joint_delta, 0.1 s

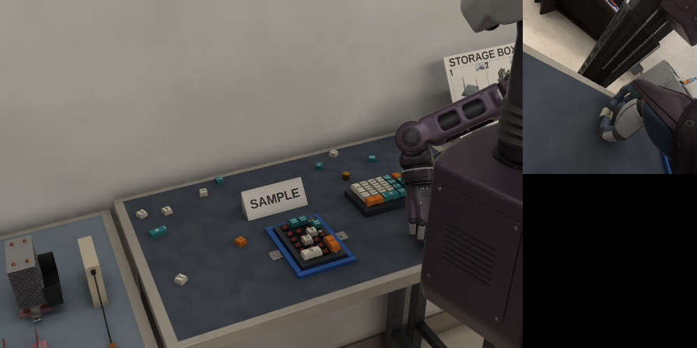R joints 88 60 -118 106 120 -73 -115, 322 -222 4, -3 2 -100, -84 53 3, 11, tips 15 23 90, 15 56 92, 5 36 62, -8 33 55, -18 32 50. Torso joints 639. Base. Camera -265 585 758, 69 -50 -52, -60 -80 -4

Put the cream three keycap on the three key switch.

R493496500496497503494499t500502500i500499500m500501500r499500500l500500500 B500500500
